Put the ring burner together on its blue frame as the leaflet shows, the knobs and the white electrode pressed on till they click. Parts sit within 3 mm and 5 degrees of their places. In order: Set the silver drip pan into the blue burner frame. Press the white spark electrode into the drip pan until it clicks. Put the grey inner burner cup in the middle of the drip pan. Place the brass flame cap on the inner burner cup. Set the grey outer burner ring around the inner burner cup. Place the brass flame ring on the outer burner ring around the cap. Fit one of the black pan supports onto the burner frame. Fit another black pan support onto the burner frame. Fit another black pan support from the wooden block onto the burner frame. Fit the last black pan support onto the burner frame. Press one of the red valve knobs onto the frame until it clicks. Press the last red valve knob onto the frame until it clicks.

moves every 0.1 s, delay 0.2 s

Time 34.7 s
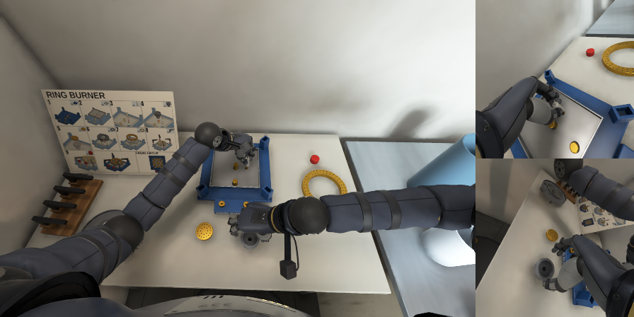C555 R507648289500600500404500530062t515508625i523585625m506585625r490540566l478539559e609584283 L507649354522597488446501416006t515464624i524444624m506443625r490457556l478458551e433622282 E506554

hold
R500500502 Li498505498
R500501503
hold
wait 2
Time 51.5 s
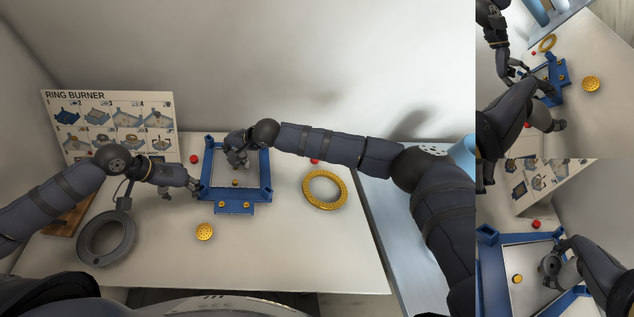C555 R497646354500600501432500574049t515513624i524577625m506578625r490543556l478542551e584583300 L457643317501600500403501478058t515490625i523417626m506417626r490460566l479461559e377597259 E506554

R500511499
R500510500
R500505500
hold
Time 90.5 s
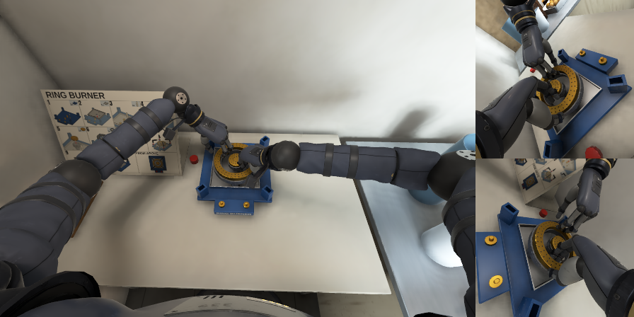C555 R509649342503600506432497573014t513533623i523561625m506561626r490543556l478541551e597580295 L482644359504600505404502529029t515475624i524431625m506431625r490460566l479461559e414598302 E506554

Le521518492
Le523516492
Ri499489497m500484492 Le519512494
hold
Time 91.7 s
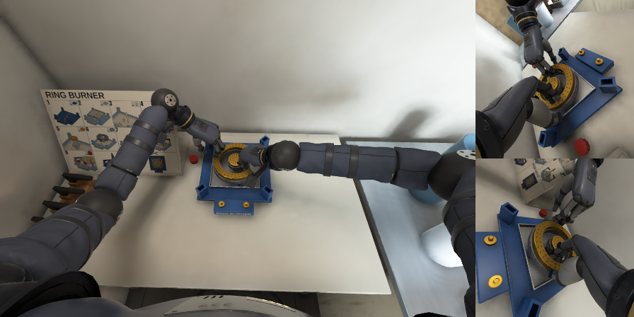C555 R509649342502600506432497573016t514531624i524561625m507562626r490543556l478541551e597580294 L473642356503600506402501517021t516472624i524436625m506435625r490460566l479461559e419613291 E506554

R500494499t501493500i500510501m499510500r500499502l500499503 L443497484499476500500t499505501i500497501m500498501r500500501l500500501e468505459
R501485500t501495501i500511501m499506500r500498506 L443497484500476500500e470502458
R507484502500503500500i500504500m499502500r500499504l501498506 L443497484500477501500e473499459
R517488504500507500500i500499500l500500504 L443497484500476501500t500503501
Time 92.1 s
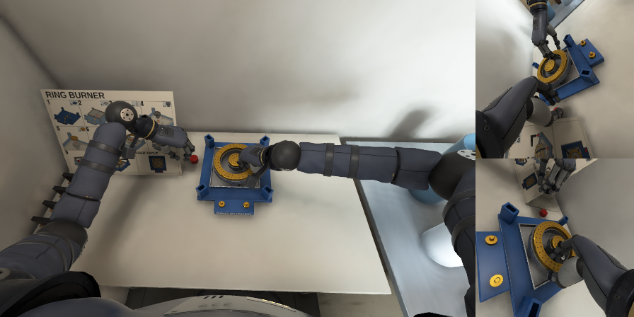C555 R509648341503600506432498573027t514526624i524567625m508569626r490542557l478541552e598579294 L449641349500600506402501482010t515465623i523440625m506439624r490460565l479461559e403616274 E506554

R532493509499514500500r500500502l500500503 L444497484500476501500
R544496513499520501500r500500502l500500502 L444498484500476501500
R553499515499524501500 L444498485500476501500e491498466
R558501516499526501500r500500502 L444498484499476500500e496499470
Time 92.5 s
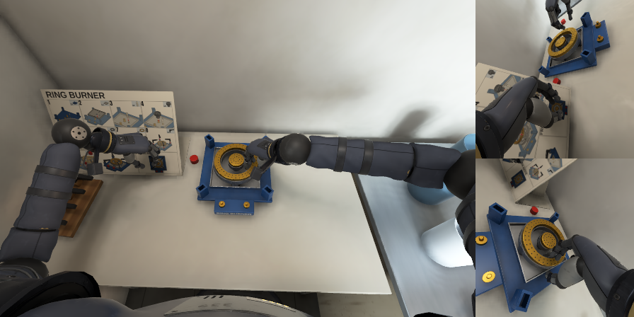C555 R517643344504600505441498581032t515523624i524571625m507571625r490541561l478540557e603577292 L423639342497600506415501447020t515470624i523436625m506436625r490460566l479461560e393615255 E506554

R560501517499527501500r500500502l501500501 L444499484499476500500e497499474
R559502517499527501500r500500502 L443499485500476501500e498499477
R559503517499527500500 L443499485500477501500e500499481
R559503517499527500500r500499501l500499501 L444500485499477501500
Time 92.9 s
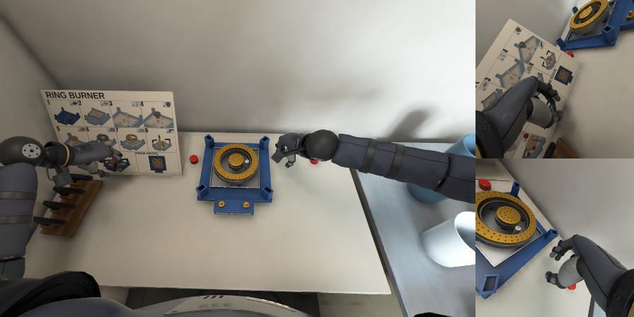C555 R542642351503600502477498597032t515523624i524570625m507571626r490541564l478540559e613576283 L397638335495600504440501420020t515471624i523436625m506436625r490460566l479461560e389614241 E506554

R559503517500527501500r500499501e509497490 L448502486499478501500
R559503517500526501500e507496493 L454503488499480501500
R555503516500524501500e504498496 L467504491500486500500
R548503514500522501500e501500499 L479504494500491500500
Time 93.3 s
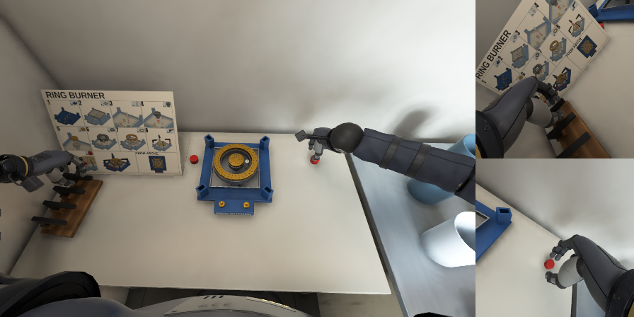C555 R568644358502600500518500598032t515523624i524570625m507571626r490540566l479539560e618575277 L372638328494600502472500404020t515471624i523436625m506436625r490460566l479461560e389613234 E506554

R536503510500517500500 L490502497
R524502506500511500500
R511501503 L500500500500500501500
hold
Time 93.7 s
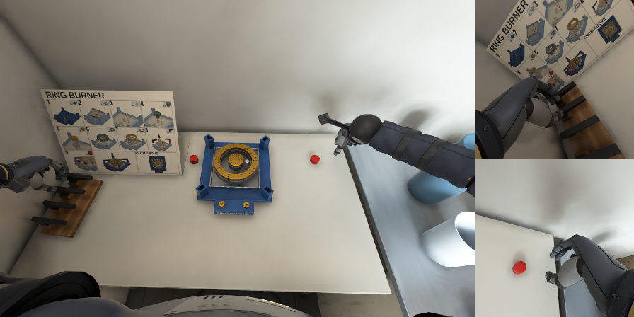C555 R589645364500600499549501587032t515523624i524570625m507571626r490540566l478539560e619575276 L361639325494600501488500401020t515471624i523436625m506436625r490460566l479461560e389613233 E506554

hold
hold
hold
R500500500
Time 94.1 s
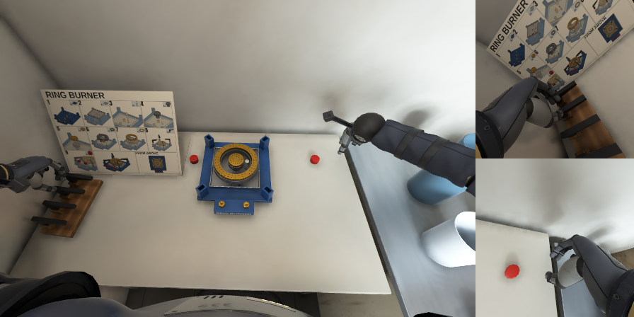C555 R592645365500600499553501585032t515523624i524570625m507571626r490540566l478539560e619575276 L361639325493600501488500401020t515471624i523436625m506436625r490460566l479461560e389613233 E506554

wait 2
L499507500500499500500
L497514499
L497518499
L498520499500499499500
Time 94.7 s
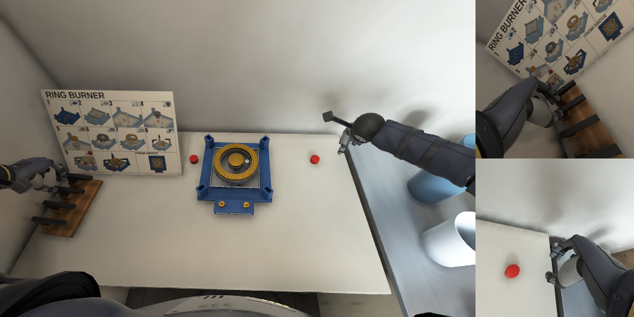C555 R592645365500600499553501585032t515523624i524570625m507571626r490540566l478539560e619575276 L361642325493600500488500401020t515471624i523436625m506436625r490460566l479461560e390614233 E506554

L499516500
L500510500
L500504500
hold
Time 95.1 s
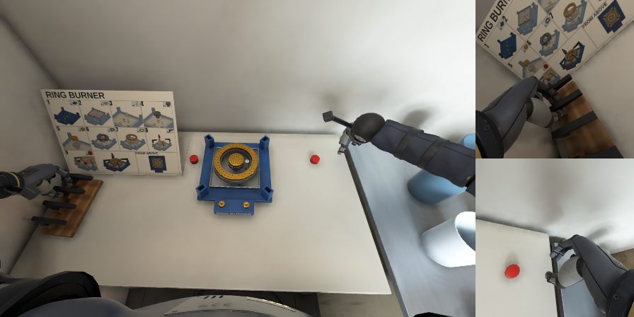C555 R592645365500600499553501585032t515523624i524570625m507571626r490540566l478539560e619575276 L360649325494600500489500401020t515471624i523436625m506436625r490460566l479461560e392615232 E506554

hold
Lt500495500i500504500m500504500
hold
Lt500495500i500505500m500505500
Lt500495500i500505500m500505500
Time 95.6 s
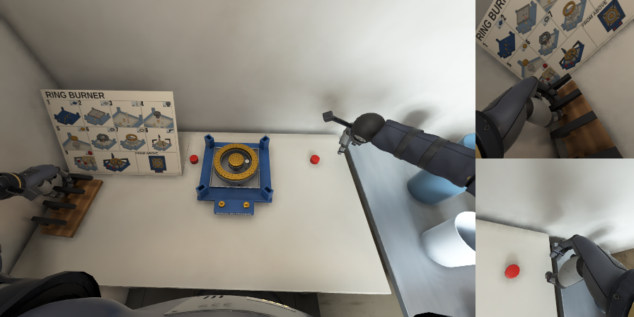C555 R592645365500600499553501585032t515523624i524570625m507571626r490540566l478539560e619575276 L360650325494600501489500401016t515469624i523438625m506438625r490460566l479461560e392616232 E506554

Lt500495500i500505500m500505500
Lt500499500i500501500m500501500
Lt501489496i499504498m500504497r500500498l500500499
L500501500t502478491i498509496m500509495r500500497l501500497
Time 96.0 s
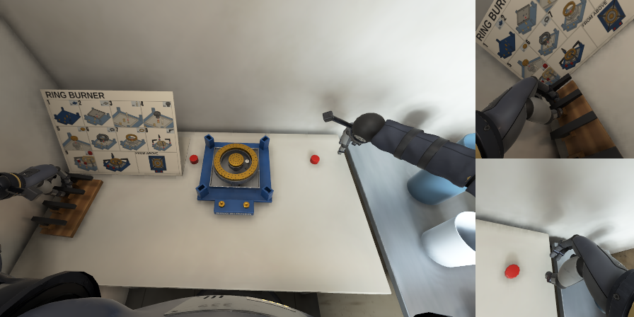C555 R592645365500600499553501585032t515523624i524570625m507571626r490540566l478539560e619575276 L360649325494600501489500401009t515466625i524442626m506442626r490460566l479461560e392616232 E506554

Lt503471487i498513494m499513493
Lt503474488r500500497
L500495500t503474488i498514494m499514493r500500497l501500497
L500485500i497514495
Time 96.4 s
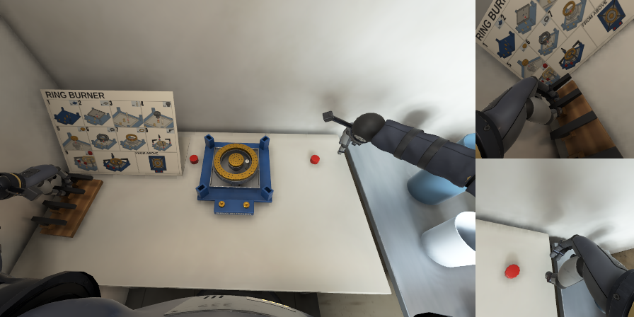C555 R592645365500600499553501585032t515523624i524570625m507571626r490540566l478539560e619575276 L360650325494600500489500401007t515463624i524442625m506442625r490460564l479461557e392616232 E506554

L503477499500501500500r500500497
L507474499500502500500r500500497l500500498
L519477499500506500500
L535481498500511500500
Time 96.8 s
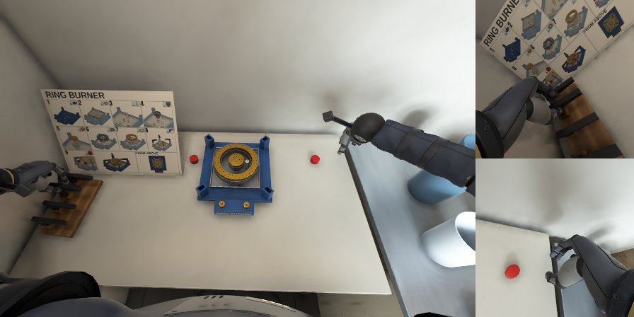C555 R592645365500600499553501585032t515523624i524570625m507571626r490540566l478539560e619575276 L361643325494600500488500401006t515463624i523442625m507442625r490460560l479461555e391614232 E506554

L549485498500514499500r500499498l500499498
L557488499500516498500
L561491500499517498500e505505502
L563494502499517499500r499499499l500499499
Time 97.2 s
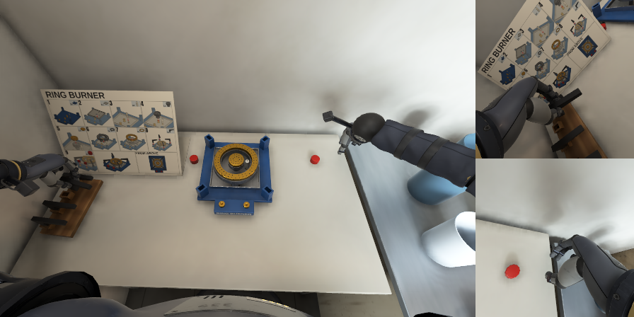C555 R592645365500600499553501585032t515523624i524570625m507571626r490540566l478539560e619575276 L378635324494600502471500404006t515463624i523442625m507442625r490460558l479460552e390614230 E506554

L563495505500516499500
L562495507500515499500
L561496509499514499500r500498499l500499500e505506523
L561497511499513498500
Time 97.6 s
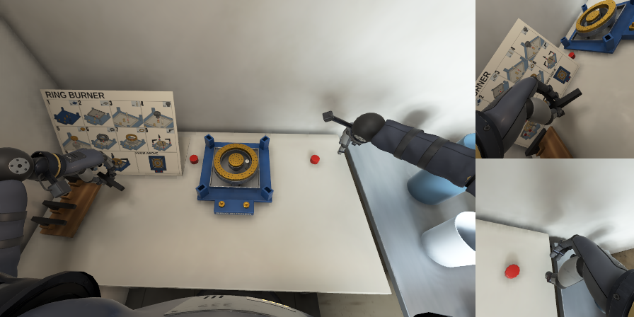C555 R592645365500600499553501585032t515523624i524570625m507571626r490540566l478539560e619575276 L406633326496600502448500415006t515463624i523442625m507442625r490459557l478459551e392615233 E506554

L561498515500512498500
L560499518500510499500
L558500522500508499500e523510542
L557500527500506499500e530510544
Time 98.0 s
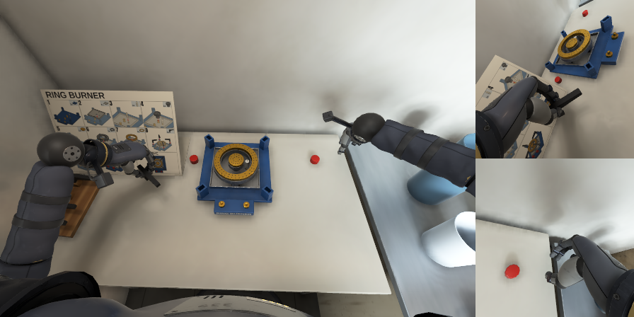C555 R592645365500600499553501585032t515523624i524570625m507571626r490540566l478539560e619575276 L433632331497600502433499426006t515463624i523442625m507442625r490457556l478458551e395618245 E506554

L554500532500504499500e533506545
L550501537e535503544
L544502544501500500500e536499544
L537502550
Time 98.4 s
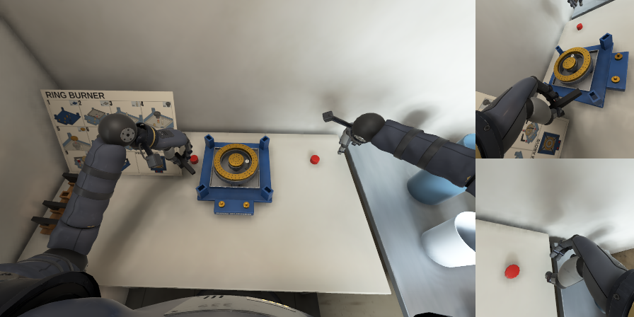C555 R592645365500600499553501585032t515523624i524570625m507571626r490540566l478539560e619575276 L458632344498600501427499432006t515463624i523442625m507442625r490457556l478458551e407621264 E506554

L528502552
L519503552
L510503544
L504501532
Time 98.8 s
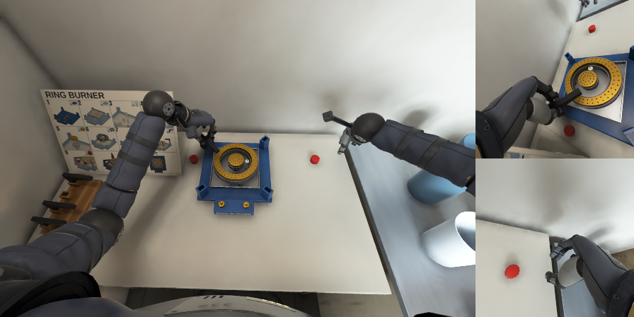C555 R592645365500600499553501585032t515523624i524570625m507571626r490540566l478539560e619575276 L473633365498600501426499432006t515463624i523442625m507442625r490457556l478458551e421618284 E506554

L500501519
L499500507
hold
hold
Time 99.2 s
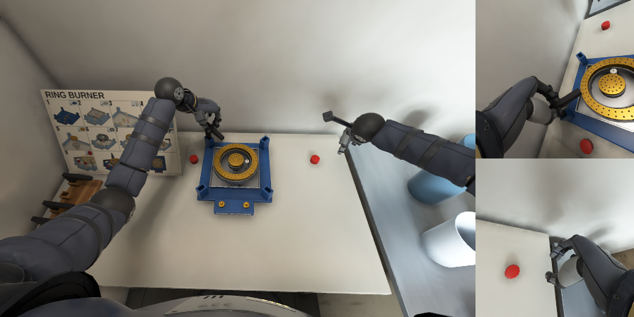C555 R592645365500600499553501585032t515523624i524570625m507571626r490540566l478539560e619575276 L475634378498600501427499432006t515463624i523442625m507442625r490457556l478458551e428612294 E506554

hold
hold
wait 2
L499503500501499498500
L498506501501499497500
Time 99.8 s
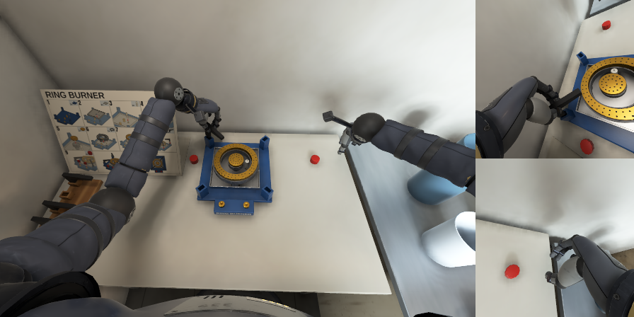C555 R592645365500600499553501585032t515523624i524570625m507571626r490540566l478539560e619575276 L475634378498600502427500432006t515463624i523442625m507442625r490457556l478458551e428613294 E506554

L498507500
L499507500t504475489i498514494
L500510500
L500513499
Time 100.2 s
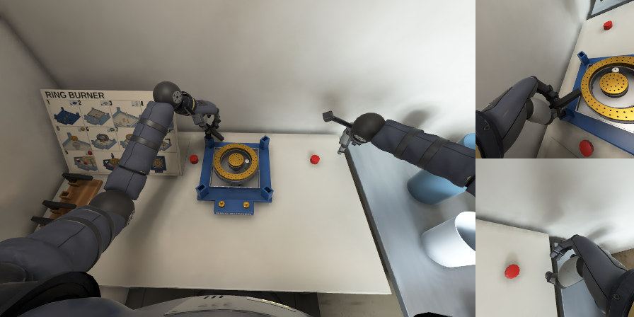C555 R592645365500600499553501585032t515523624i524570625m507571626r490540566l478539560e619575276 L475637378501600503427502431006t515463624i523442625m507442625r490457556l478458551e427614293 E506554

L500515500500500500500
L500511500
L500505500
L500501499
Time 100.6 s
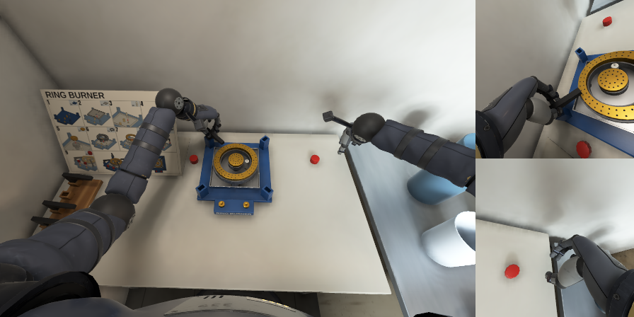C555 R592645365500600499553501585032t515523624i524570625m507571626r490540566l478539560e619575276 L475642378501600503427502431006t516463624i524442625m507442625r490457556l478458551e428615291 E506554

hold
hold
Lt502480492i498510496m498510495
Lt501493498i499504499m499504499
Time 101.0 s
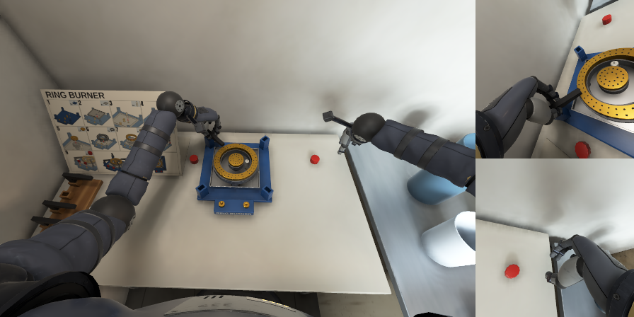C555 R592645365500600499553501585032t515523624i524570625m507571626r490540566l478539560e619575276 L475643378501600503427503431006t516463624i524442625m507442625r490457556l478458551e428615291 E506554

L500501500t500501500i500499500m500499500
Lt500502500i500498500m501498500
Lt500503500i500497500m501497500
Lt500504500i500496500m501496500
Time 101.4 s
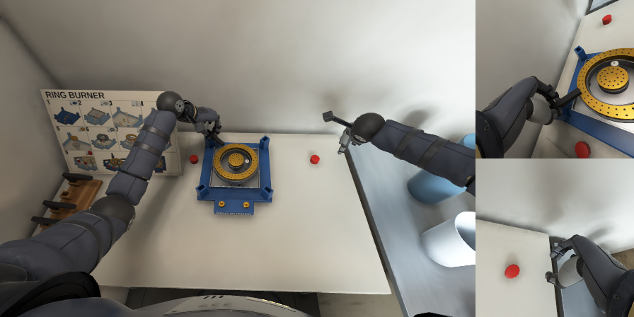C555 R592645365500600499553501585032t515523624i524570625m507571626r490540566l478539560e619575276 L475643378501600503427503431008t516464624i524441625m506441625r490457556l478458551e428615291 E506554

Lt500506500i500495500m500494500r500500503l501502503
Lm499496500r500501504l500501503
Lr500502507l500501504
Lt499501500l500501502
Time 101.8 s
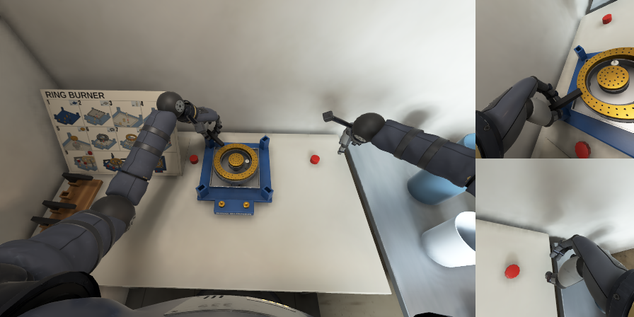C555 R592645365500600499553501585032t515523624i524570625m507571626r490540566l478539560e619575276 L475644378501600503427502431017t516469624i524437625m508437625r490457556l478458552e428615291 E506554

Lr500500504l501502504
Lr500500502l501501504
Lr500500502
Ll500500502
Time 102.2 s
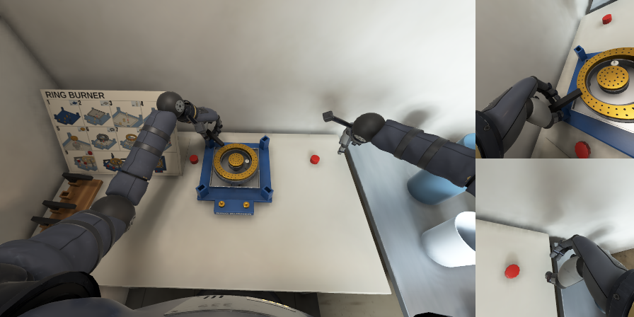C555 R592645365500600499553501585032t515523624i524570625m507571626r490540566l478539560e619575276 L475644378501600503427502431022t515472624i524435625m506435625r490459563l478460556e428615291 E506554

L500499500r500501501
L500491500r500501501
L499482499
L496480493
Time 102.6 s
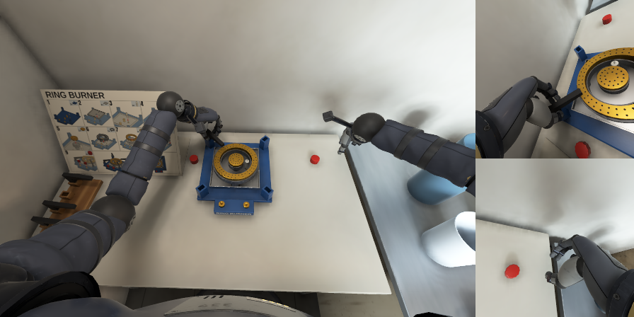C555 R592645365500600499553501585032t515523624i524570625m507571626r490540566l478539560e619575276 L475643378501600503427502431023t515472624i524435625m506435625r490460565l478461559e428615291 E506554

L492483483500499500500
L484486469500497500500
L476487458500496500500e478514468
L471489451500495500500e475514462
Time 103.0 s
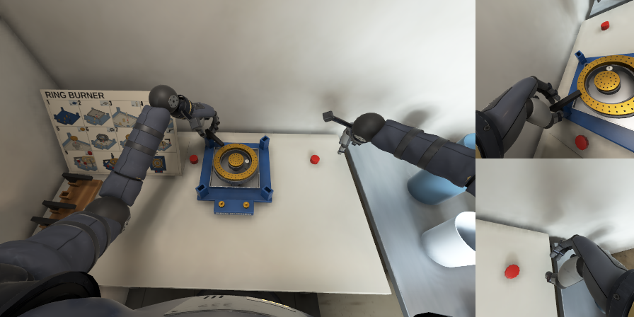C555 R592645365500600499553501585032t515523624i524570625m507571626r490540566l478539560e619575276 L472635372501600503428503430023t515472624i524435625m506435625r490460566l478461559e425615290 E506554

L468492448499495500500e472511458
L466494448499495501500e470508455
L464494450499494501500e471504452
L462495451499493500500e472500449
